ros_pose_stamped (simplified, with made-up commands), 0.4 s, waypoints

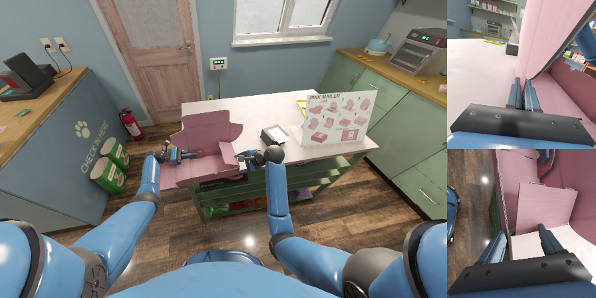R 535 -81 936, 36 50 -79, 82 23 52, 67. L 619 162 907, 16 -99 -5, -99 -16 1, 9. Base. Head 0 50. Camera 107 -1 1558, 64 0 -77, 0 -100 0
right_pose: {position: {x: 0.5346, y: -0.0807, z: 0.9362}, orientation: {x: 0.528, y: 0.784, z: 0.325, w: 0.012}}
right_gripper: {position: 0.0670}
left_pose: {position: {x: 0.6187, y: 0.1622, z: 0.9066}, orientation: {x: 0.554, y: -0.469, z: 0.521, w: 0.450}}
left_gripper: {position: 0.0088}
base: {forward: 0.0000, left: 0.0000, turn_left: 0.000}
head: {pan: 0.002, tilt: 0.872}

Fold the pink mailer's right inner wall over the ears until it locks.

right_pose: {position: {x: 0.5354, y: -0.0725, z: 0.9358}, orientation: {x: 0.501, y: 0.825, z: 0.243, w: 0.097}}
right_gripper: {position: 0.0667}
left_pose: {position: {x: 0.6179, y: 0.1620, z: 0.9057}, orientation: {x: 0.551, y: -0.473, z: 0.518, w: 0.452}}
left_gripper: {position: 0.0059}
head: {pan: 0.003, tilt: 0.872}
